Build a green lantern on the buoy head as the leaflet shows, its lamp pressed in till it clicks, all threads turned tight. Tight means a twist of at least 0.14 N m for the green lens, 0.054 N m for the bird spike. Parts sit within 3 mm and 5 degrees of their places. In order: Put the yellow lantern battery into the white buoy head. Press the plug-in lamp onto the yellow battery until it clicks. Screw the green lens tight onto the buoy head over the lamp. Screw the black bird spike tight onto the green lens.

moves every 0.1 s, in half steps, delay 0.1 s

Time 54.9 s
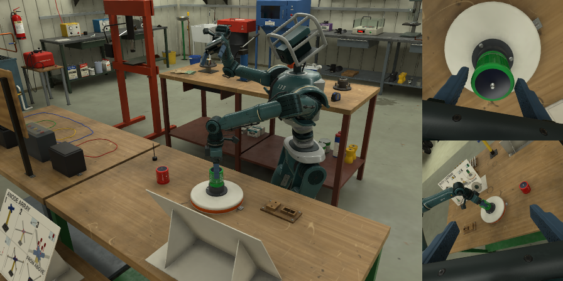C525 R494593685470555422428540556110e525623771 L499689570500600500504500400072e565607548

hold
L500502500
hold
L500502500
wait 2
L500480500500486506500
L500458500503472510500
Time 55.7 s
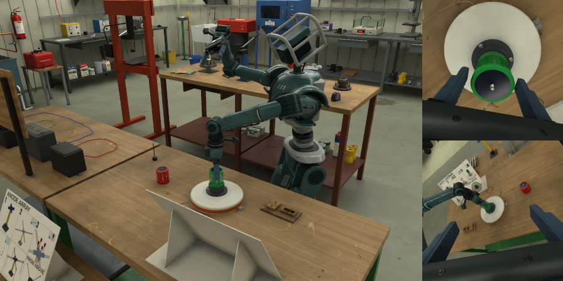C525 R494593685470555422428540556110e525623771 L499689570500600500504500400072e565608548

L510438505503464512500
L523428511501460512500e553484483
L533432514501454516500
L537444514503450516500
L537454514503446518500
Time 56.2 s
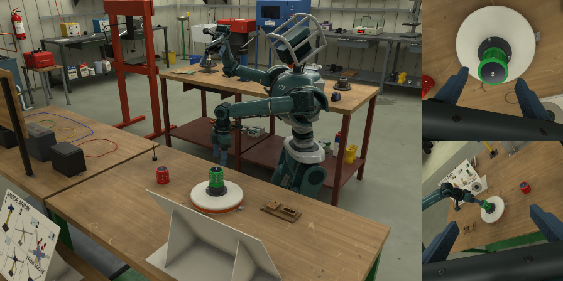C525 R494593685470554422428541556110e525623771 L503673573488599499538504407072e578604544

L535458514503444518500
L533460514503448516500
L533462512503454514500
L531468510503462512500
L525474509503470510500
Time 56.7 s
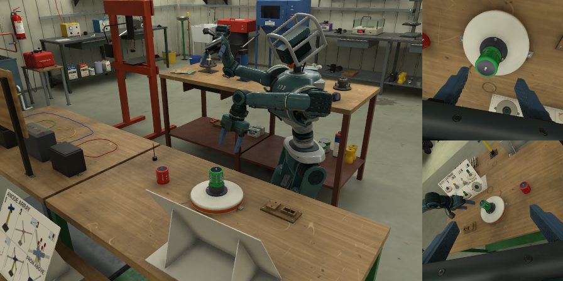C525 R494593685470555422428540556110e525623771 L512662576475597493573514433072e591604541

L520480507502476508500
L514486505500484504500
L506492502500492502500
L502498500e500508496
hold
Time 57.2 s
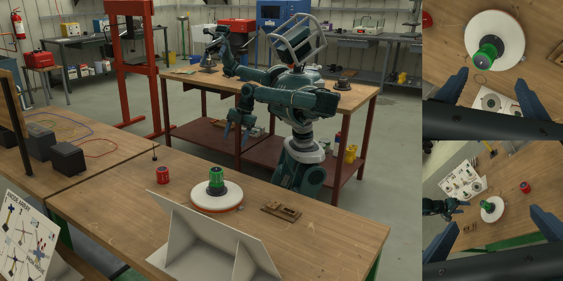C525 R494593685470555422428540556110e525623771 L518656578470594488585521452072e595604540

hold
hold
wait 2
L498498500
hold
hold
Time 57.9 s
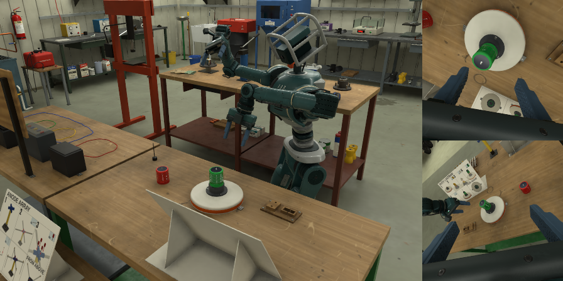C525 R494593685470555422428540556110e525623771 L517656578470595488585521452072e594605540

hold
B500500503
B501499510
B503499522
B505498533
B506498544
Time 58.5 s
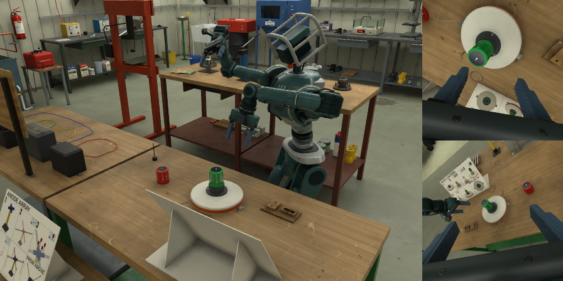C525 R493593680473554420425540553110e521623769 L521656574470594486587521456072e598605540

B506497553
B507497562
B508497567
B509497572
B510496575
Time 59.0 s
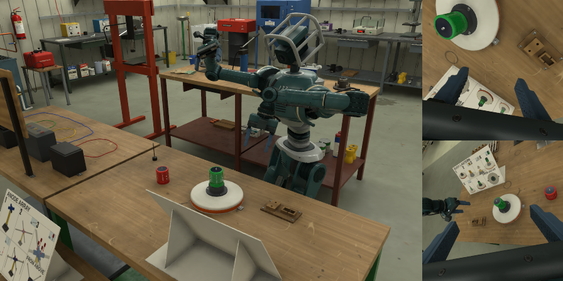C525 R490593655492555417415540535110e499623749 L541656558474594480595521477072e622605542

B510496577
B510496576
B509497575
B509497570
B508497564
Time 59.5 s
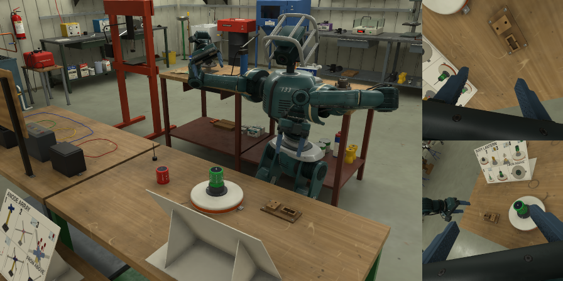C525 R493593623516555418409541509110e475623715 L570656545481594474598521505072e653605552

B507497558
B506498549
B505498539
B503498528
B502499518
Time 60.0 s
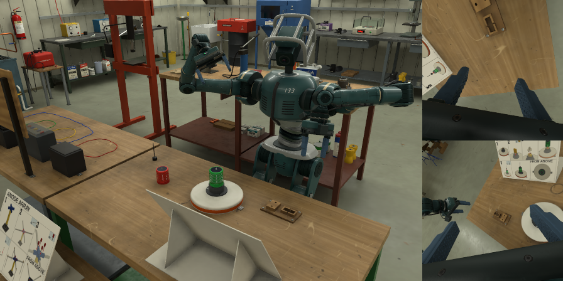C525 R501593604531555422409540492110e465623688 L590656541486594471595521522072e672605565

hold
hold
hold
hold
hold
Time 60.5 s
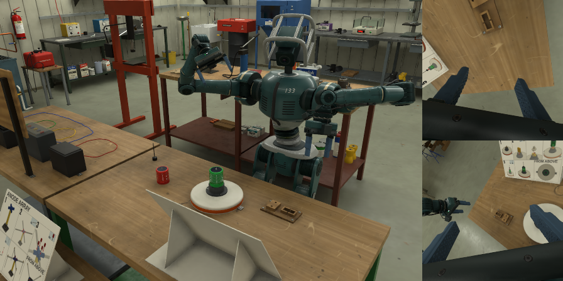C525 R502593601533555423409540490110e464623684 L593656541487594470594521525072e675605567

R498504502500500500462
R483518511506504500500
R465536524512510499500
R450556535518514499500
R440568542522518499500
